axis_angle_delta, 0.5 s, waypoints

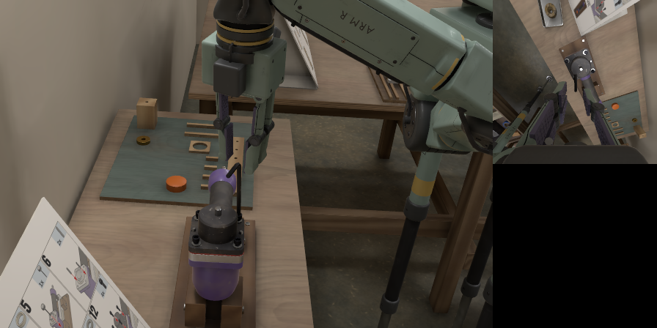R 661 153 290, -5 -6 -100, 71 -70 0, 28. Camera 898 758 666, -32 -79 -52, -94 34 6

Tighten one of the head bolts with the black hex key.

position: 0.1 0.0 -0.4; rotation: 0.29 0.61 -0.74 0.5
